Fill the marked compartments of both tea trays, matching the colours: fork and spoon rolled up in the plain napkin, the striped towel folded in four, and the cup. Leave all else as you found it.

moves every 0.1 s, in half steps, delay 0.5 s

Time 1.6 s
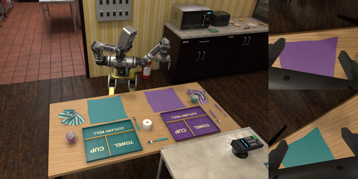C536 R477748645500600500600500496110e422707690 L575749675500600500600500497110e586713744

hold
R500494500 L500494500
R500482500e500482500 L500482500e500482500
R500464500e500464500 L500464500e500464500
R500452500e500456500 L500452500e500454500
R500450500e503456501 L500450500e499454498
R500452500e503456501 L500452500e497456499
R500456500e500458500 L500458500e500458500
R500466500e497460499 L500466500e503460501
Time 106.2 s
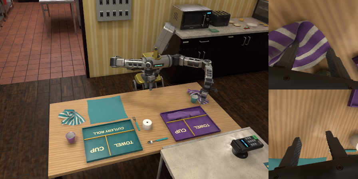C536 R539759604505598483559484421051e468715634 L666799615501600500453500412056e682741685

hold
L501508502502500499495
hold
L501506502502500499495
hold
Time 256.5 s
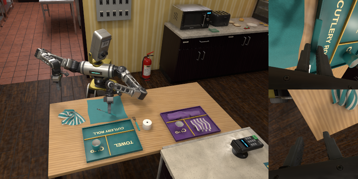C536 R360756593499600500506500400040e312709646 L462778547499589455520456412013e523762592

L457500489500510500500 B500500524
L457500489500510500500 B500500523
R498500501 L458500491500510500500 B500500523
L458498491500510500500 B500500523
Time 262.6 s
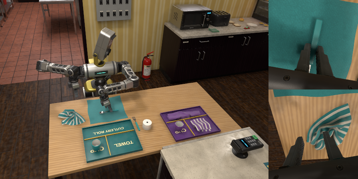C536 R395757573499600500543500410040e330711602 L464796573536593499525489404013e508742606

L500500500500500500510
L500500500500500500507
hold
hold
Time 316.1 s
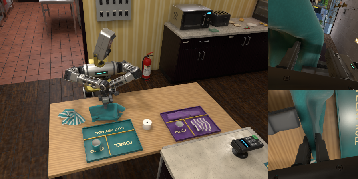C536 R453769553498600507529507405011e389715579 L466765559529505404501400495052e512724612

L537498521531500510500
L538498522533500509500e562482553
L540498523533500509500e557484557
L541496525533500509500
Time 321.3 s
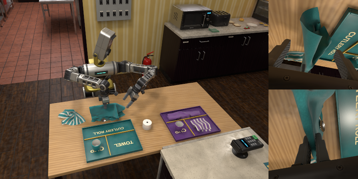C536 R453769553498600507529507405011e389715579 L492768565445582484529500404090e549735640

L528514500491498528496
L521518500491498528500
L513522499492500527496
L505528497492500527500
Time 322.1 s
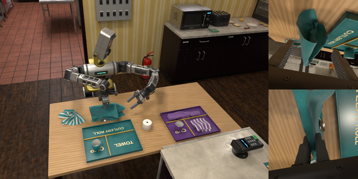C536 R453769553498600507529507405011e389715579 L500773565422558476529500404074e555749649

L497512499497500511496e497526504
L499506498498500505500
L500502500498500501496
L500500500500500500500
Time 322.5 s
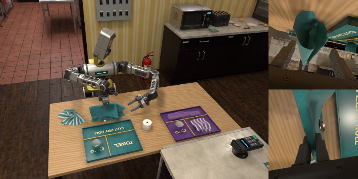C536 R453769553498600507529507405011e389715579 L500779564413541473529500404066e555756650

L500500500502500499496
hold
L500500500500500500496
hold
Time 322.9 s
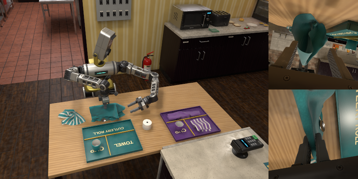C536 R453769553498600507529507405011e389715579 L499781564411536472529499404058e554760651

L500500500500500500496
hold
L500500500500500500496
hold
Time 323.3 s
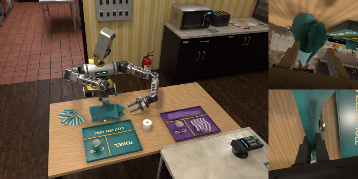C536 R453769553498600507529507405011e389715579 L499781564411536473529500404050e554760651

L500500500500500500496
hold
L500500500500500500496
hold
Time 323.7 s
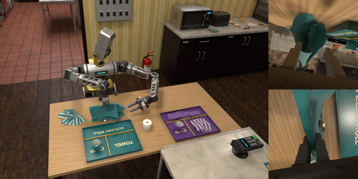C536 R453769553498600507529507405011e389715579 L499781564411536473529500404042e554760651

L498500501500500500496
hold
hold
hold
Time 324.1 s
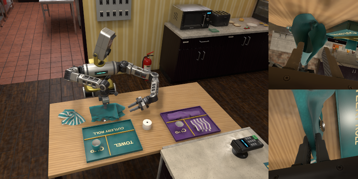C536 R453769553498600507529507405011e389715579 L500781564411536473529500404034e554760651

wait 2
L495500498
L489502497
L477504497500502500500e494516494
L469506494
L466506492
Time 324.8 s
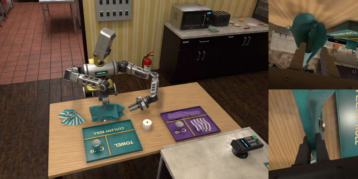C536 R453769553498600507529507405011e389715579 L499781564411536473529500404030e554760651

L466504492
L466506492
L466504492
L466504492
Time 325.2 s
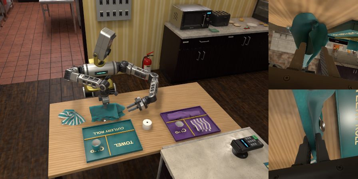C536 R453769553498600507529507405011e389715579 L494782563411536473529500404030e553762649

L467504491
L469502490
L470502492
L478502494
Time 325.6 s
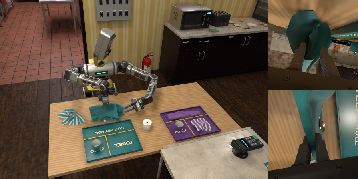C536 R453769553498600507529507405011e389715579 L486783561411536473528500404030e552763646

L486502496
hold
hold
hold
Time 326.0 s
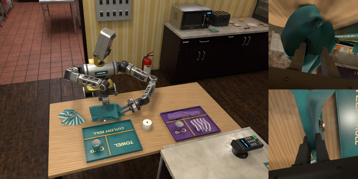C536 R453769553498600507529507405011e389715579 L480783559411536473529500404030e550764643

hold
L500500500500500500495
hold
L500500500500500500495
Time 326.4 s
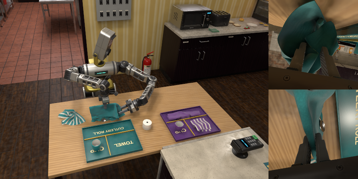C536 R453769553498600507529507405011e389715579 L479784558411536473529500404030e549764642

hold
L498500501500500500495
hold
L500500500500500500495
hold
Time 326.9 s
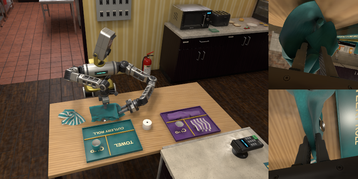C536 R453769553498600507529507405011e389715579 L479784558411536473529500404020e549764642

L500500500500500500497
hold
L500500500500500500497
hold
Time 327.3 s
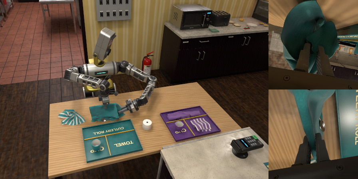C536 R453769553498600507529507405011e389715579 L478784558411536473528500404010e549764642

hold
hold
L500500500500500500497
hold
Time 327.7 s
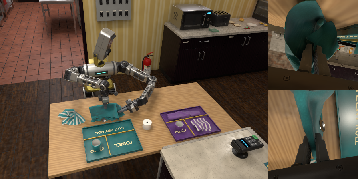C536 R453769553498600507529507404011e389715579 L479784558411536473529500404002e549764642

hold
L500500500500500500504
hold
hold
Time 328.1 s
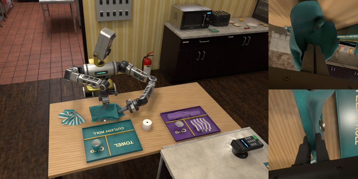C536 R453769553498600507529507405011e389715579 L479784558411536473529500404002e549764642

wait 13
R500498500 L503496501501500497500
L506494503504500491500e504478500
L512490505505500481500
R500498500 L516486505506500474500
R500496500 L519484505508500470500
R500494500 L520484507509500467500
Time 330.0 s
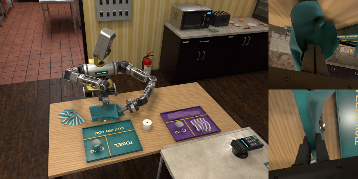C536 R453769553498600507529507404011e389715579 L479783558411537474529500404002e549764642

R501494502499500498500 L520482507509500467500
R501496502e496500500 L520480507510500469500e493450488
R498494501498500501500e498492505 L520478507509500472500e493450488
R498492501498500501500 L517476506508500473500
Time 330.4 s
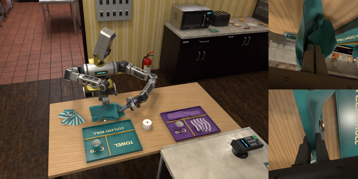C536 R453769553498600507529507404011e389715579 L482781560419553476529500404002e550756641

R501490502 L516476507508500473500
R498490501 L516476507509500475500
R498490501497500499500 L514476508507500475500
R499488503 L514474508506500478500
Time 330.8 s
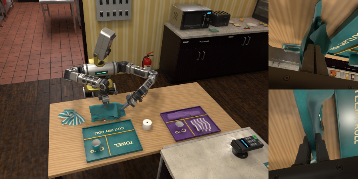C536 R453767553498600506529507404011e389714580 L486776561433572480529500404002e549745639

R498484505497500499500 L509472509505502484500
R497480506497500499500 L507472508504500486500
R496476509497500499500 L503472510502500492500
R496472509496500497500 L500472512503500496500
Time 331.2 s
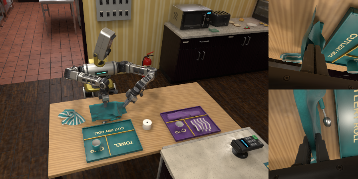C536 R453765553498600505529505404011e388712580 L490771563448584485529500404002e547738636

R496474509495500498500 L500472512501500497500
R496476509 L499474510
R497482506 L499480507
R499488503497500499500 L500488504502500499500
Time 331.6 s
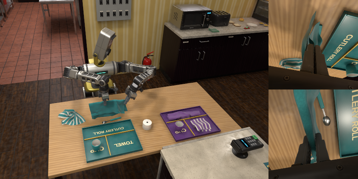C536 R453760555499600503529503404011e387710582 L491764565458590487529500404002e545732635

L501494502
hold
hold
hold
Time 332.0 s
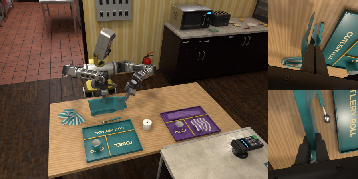C536 R452756557500600501529500404011e386707583 L491760567459590488529500404002e545730635

hold
hold
R495500512503498501500 L499500510e505496509
R491498525 L495498524e510494517
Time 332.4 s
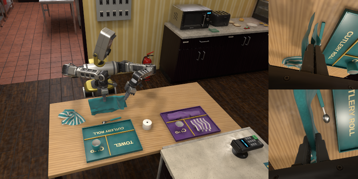C536 R452755557500600499528499404011e385707583 L491759567459591488529501404002e544730635

R488496544503500501500 L489494545503500501500e515494526
R480496559504500503500 L482494563
R477494570505500502500e467480514 L478494572505500502500
R478494574505500502500e468478516 L479494576
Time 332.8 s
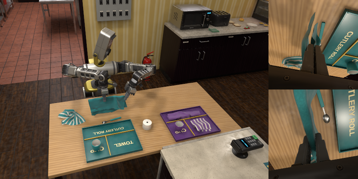C536 R452755558500600500529500404011e385707583 L490759568459591488529501404002e545729636

R477496577506500503500e471482514 L478492579505502502500
R477496577508500502500e473486513 L478494579506500503500
R478496574508500502500 L479496576508500502500
R478498572508498502500 L479496574508500502500
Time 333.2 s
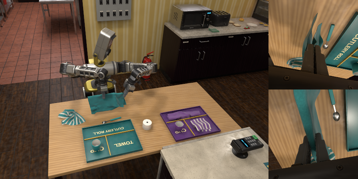C536 R449755570499600503529503404011e379704585 L487758580459591490529503404002e548729642

R477500570508498502500 L480500571508502502500
R478502567509500504500 L481502568509502504500
R480504566511500503500e485490511 L480502566509500504500e508498527
R480504566511500503500 L481504568511500503500
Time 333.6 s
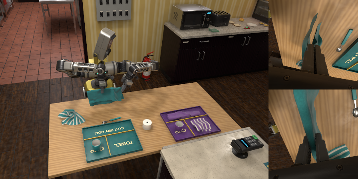C536 R443754588498600508529508405011e373700588 L481757598458590494529507405002e552729650

R477504566509500504500 L481504568511500503500
R481504564508500502500 L482504565508500502500
R484506557508500502500 L484506557508502502500
R483508548508500502500 L486508549508502502500
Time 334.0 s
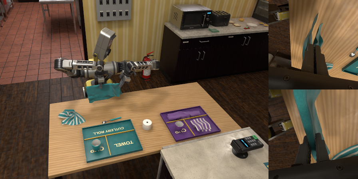C536 R440754600496599513529514405011e370699590 L478757610456590499529513405002e554729656

R488512536508500502500 L491512537508500502500
R491514525 L494514526505500502500
R495518512e500500500 L497518511
R501522497e503504496 L501520497
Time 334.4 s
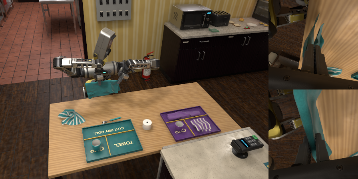C536 R435755614494598519529520406011e367697592 L474758624454589504528519406002e556730661

R504524482e505508493 L505522484
R508524473 L509524475497500499500
R508524470497500499500 L510526469e500504496
R507526468 L510526469496500500500
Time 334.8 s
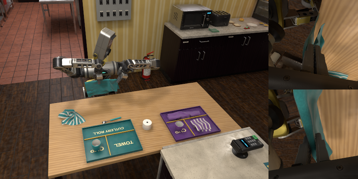C536 R434758619493597522528523407011e367698592 L472761629454588507528523407002e556731662

R507528468497498499500 L508526470495500498500
R507530468497498499500 L510530469494500497500
R508532470497500499500 L510530469495500498500
R508532470 L508530470493500499500
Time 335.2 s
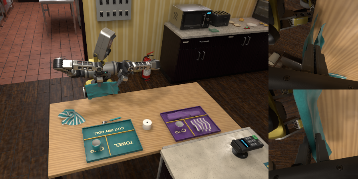C536 R435764613494598521528522407011e369700590 L474767624454588507528522406002e557733661

R508532470 L508532470492500498500
R507532468 L510532469
R507532468 L511530471495500498500
R508530470 L509528472492500498500
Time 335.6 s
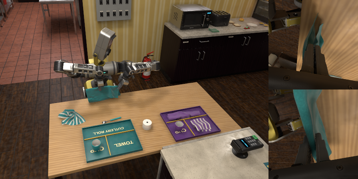C536 R437771607494598520528521406011e370703587 L476774617455589503528517406002e557735660

R508528473503500501500 L508528473492500498500
R508528473505500502500e512516489 L508526473495500498500
R508528473505500502500 L509526475493500499500
R506528474505500502500 L507526475492500498500
